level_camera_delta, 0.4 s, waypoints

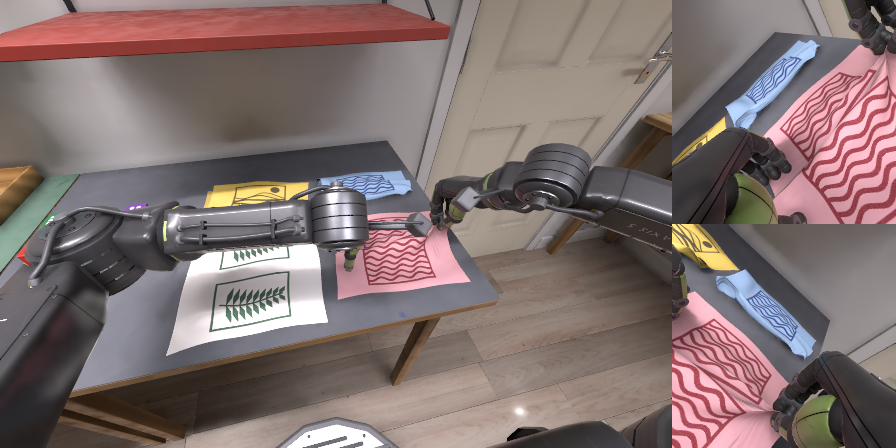R 210 380 381, -3 100 7, -34 -8 94, 0, tips 15 42 123, 18 57 126, 5 54 126, -13 48 122, -28 50 109. L 25 411 329, 2 100 1, -3 1 -100, 42, tips 14 -18 125, 21 -75 125, 4 -76 125, -13 -76 122, -27 -78 109. Base. Head -12 45. Camera 426, 0 71 71, 100 0 0

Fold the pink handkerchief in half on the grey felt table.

R500500500t504527487i502481492m500492496r500501500l500501500 L500502500500500500488t501489498i500505499m500502500r500506500l500506500 B501500500
